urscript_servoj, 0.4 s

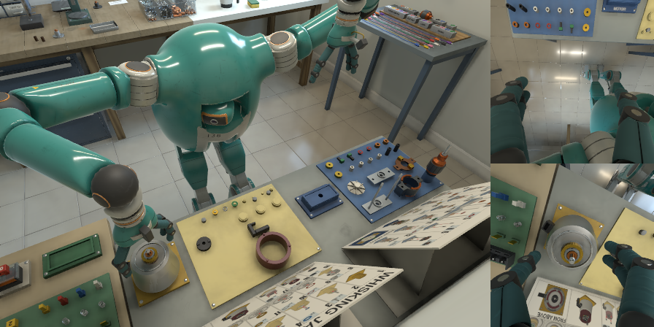R joints 116 92 -88 106 -76 84 102, 484 -347 106, -1 -1 -100, -45 89 0, 96, tips 0 -58 147, 12 56 146, -12 55 146. L joints 110 116 -38 134 -42 108 -31, 259 314 274, 0 0 -100, 0 -100 0, 126, tips 0 75 145, 12 -74 147, -12 -74 147. Torso joints 388. Base. Camera 849 -295 709, -61 32 -72, 46 89 1
servoj([2.0304, 1.6055, -1.5288, 1.8559, -1.3344, 1.4728, 1.7790]) # right
rq_move(61) # right
set_thumb([0.000, -0.058, 0.147]) # right
set_index([0.012, 0.056, 0.146]) # right
set_middle([-0.012, 0.055, 0.146]) # right
servoj([1.9260, 2.0210, -0.6584, 2.3462, -0.7385, 1.8936, -0.5451]) # left
rq_move(0) # left
set_thumb([0.000, 0.075, 0.145]) # left
set_index([0.012, -0.074, 0.147]) # left
set_middle([-0.012, -0.074, 0.147]) # left
set_torso([0.388])
set_base([0.000, 0.000, 0.0000])

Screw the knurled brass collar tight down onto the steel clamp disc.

servoj([2.0397, 1.6074, -1.5255, 1.8594, -1.3366, 1.4811, 1.2920]) # right
rq_move(54) # right
set_thumb([0.000, -0.058, 0.146]) # right
set_index([0.012, 0.058, 0.146]) # right
set_middle([-0.012, 0.058, 0.147]) # right
servoj([1.9266, 2.0209, -0.6576, 2.3455, -0.7378, 1.8946, -0.5447]) # left
